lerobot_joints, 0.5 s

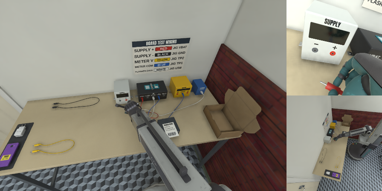R joints -26 75 78 -17 -37 56, 657 294 41, 6 32 -94, 97 -23 -1, 0, tips 18 37 104, 19 58 104, 7 33 70, -8 29 64, -17 31 57. Torso joints 688. Base. Head 0 46. Camera 34 172 849, 69 0 -72, 0 -100 0
{"j1.pos": -26.4, "j2.pos": 75.4, "j3.pos": 78.2, "j4.pos": -16.7, "j5.pos": -37.2, "j6.pos": 56.0, "grip.pos": 0, "thumb_x.pos": 18.5, "thumb_y.pos": 36.5, "thumb_z.pos": 104.0, "index_x.pos": 19.1, "index_y.pos": 57.7, "index_z.pos": 103.9, "middle_x.pos": 7.1, "middle_y.pos": 32.6, "middle_z.pos": 70.1, "ring_x.pos": -7.7, "ring_y.pos": 28.6, "ring_z.pos": 64.3, "little_x.pos": -17.0, "little_y.pos": 30.5, "little_z.pos": 56.7, "t1.pos": 687.9, "forward.pos": 0.0, "left.pos": 0.0, "turn_left.pos": 0.0, "pan.pos": 0.0, "tilt.pos": 46.1}

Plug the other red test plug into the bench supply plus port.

{"j1.pos": -33.9, "j2.pos": 78.3, "j3.pos": 103.5, "j4.pos": -39.5, "j5.pos": -61.5, "j6.pos": 101.3, "grip.pos": 0, "thumb_x.pos": 19.3, "thumb_y.pos": 48.1, "thumb_z.pos": 95.4, "index_x.pos": 21.7, "index_y.pos": 44.9, "index_z.pos": 95.1, "middle_x.pos": 7.1, "middle_y.pos": 32.6, "middle_z.pos": 69.9, "ring_x.pos": -8.0, "ring_y.pos": 28.8, "ring_z.pos": 62.9, "little_x.pos": -16.5, "little_y.pos": 30.5, "little_z.pos": 57.8, "t1.pos": 687.9, "forward.pos": 0.0, "left.pos": 0.0, "turn_left.pos": 0.0, "pan.pos": -0.1, "tilt.pos": 46.1}
